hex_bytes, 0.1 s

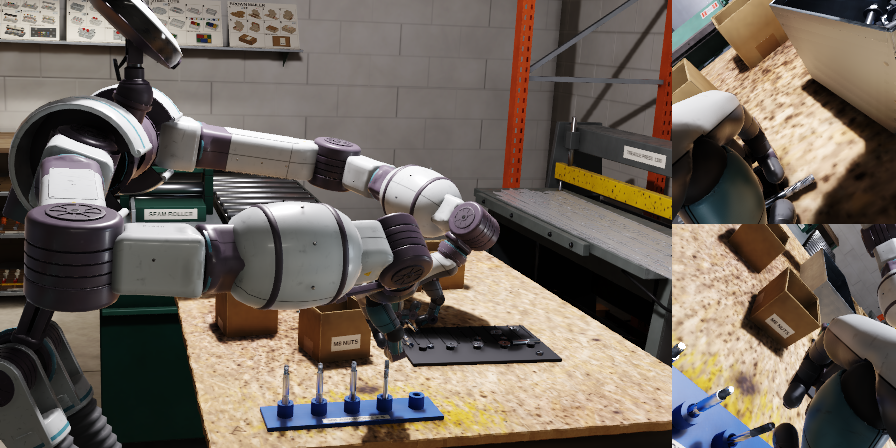R 107 509 1367, 25 95 17, -25 -10 96, 6, tips 24 39 134, 26 77 135, 9 54 93. L 181 609 1782, -1 100 -1, 98 1 21, 8, tips 24 -38 133, 26 -78 135, 9 -54 93. Base. Camera 615, 1 21 98, 100 -4 0

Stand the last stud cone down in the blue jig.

800800800800800800F2B800800800800800800800800800800800800800800800F278007DF7FF801816805800800800800800800
